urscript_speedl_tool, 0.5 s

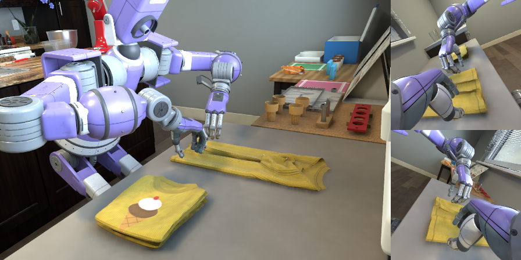R -43 393 851, 1 99 17, 76 -12 64, 33, tips 15 23 124, 21 71 125, 4 71 125, -13 71 122. L 28 392 979, -14 99 -10, 14 12 98, 32, tips 15 -24 124, 21 -71 125, 4 -71 125, -13 -72 122. Base. Camera 442, -2 36 93, 100 5 0

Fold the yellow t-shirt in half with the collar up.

speedl(in_tool([0.000, 0.000, 0.000, 0.00, 0.00, 0.00]), a=5) # right
rq_move(169) # right
set_thumb([0.000, 0.000, 0.000]) # right
set_index([0.000, 0.000, 0.000]) # right
set_middle([0.000, 0.000, 0.000]) # right
set_ring([0.000, 0.000, 0.000]) # right
speedl(in_tool([0.000, 0.000, 0.000, 0.00, 0.00, 0.00]), a=5) # left
rq_move(169) # left
set_thumb([0.000, 0.000, 0.000]) # left
set_index([0.000, 0.000, 0.000]) # left
set_middle([0.000, 0.000, 0.000]) # left
set_ring([0.000, 0.000, 0.000]) # left
set_base([-0.078, 0.000, 0.000])
